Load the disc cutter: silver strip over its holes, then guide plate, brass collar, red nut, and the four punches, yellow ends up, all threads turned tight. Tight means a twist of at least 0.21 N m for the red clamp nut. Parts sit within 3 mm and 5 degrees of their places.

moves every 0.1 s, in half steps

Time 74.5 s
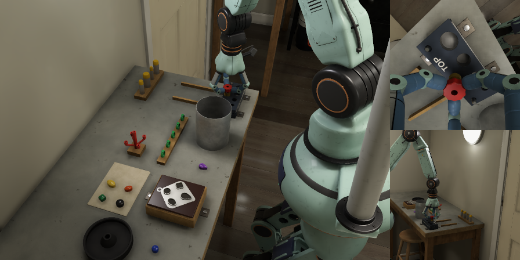C544 R527683486500600502507502400025t500479632i518509631m482509632e548543450

R500500500500536500500
R500500500500566500500m504497497
R500502500500590500500i495498498
R500502500501602502500
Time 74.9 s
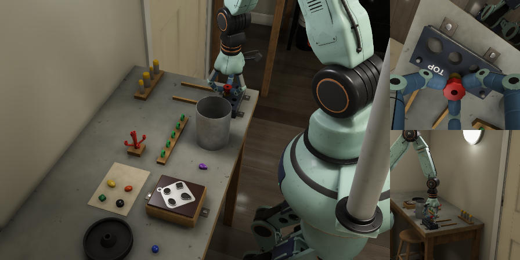C544 R527683486500600502462502408025t500479632i518508632m482509632e547543450

R500500500501604502500t500504498i494498497m505496497
R500500500499604503500t500505498m506496497
R500500500499604503500i493497496m507495496
R500500500500604500500
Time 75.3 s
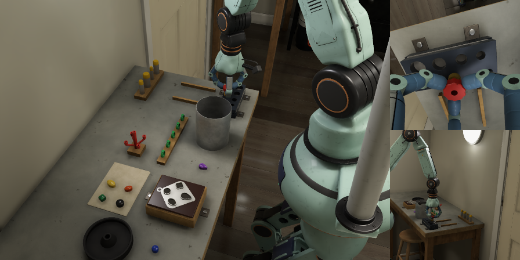C544 R527683486500600502408500461025t500479632i518509632m482509632e547543450

R500500500500604500500
R502500499501602502500
R502500499501604502500
R502500499499606503500
